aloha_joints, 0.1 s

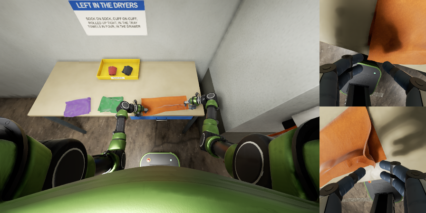R joints 19 13 67 56 -85 76, 555 -247 886, 13 24 -96, -24 -93 -27, 26, tips 0 -22 145, 12 21 146, -12 21 146. L joints 4 -1 82 51 -72 86, 495 148 871, 14 -15 -98, 26 -95 18, 35, tips 0 27 145, 12 -26 146, -12 -26 146. Torso joints 798. Base. Head 0 63. Camera 97 -1 1784, 45 0 -89, 0 -100 0
[0.078, -0.017, 1.440, 0.898, -1.256, 1.507, 0.28, 0.000, 0.027, 0.145, 0.012, -0.026, 0.146, -0.012, -0.026, 0.146, 0.328, 0.225, 1.162, 0.976, -1.476, 1.326, 0.20, 0.000, -0.022, 0.145, 0.012, 0.021, 0.146, -0.012, 0.021, 0.146, 0.798, 0.000, 0.000, 0.000, 0.000, 1.100]

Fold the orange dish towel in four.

[0.026, 0.067, 1.357, 0.797, -1.376, 1.479, 0.28, 0.000, 0.027, 0.145, 0.012, -0.026, 0.146, -0.012, -0.027, 0.147, 0.278, 0.303, 1.068, 0.872, -1.541, 1.294, 0.20, 0.000, -0.022, 0.145, 0.012, 0.021, 0.147, -0.012, 0.021, 0.147, 0.798, 0.000, 0.000, 0.000, 0.001, 1.099]
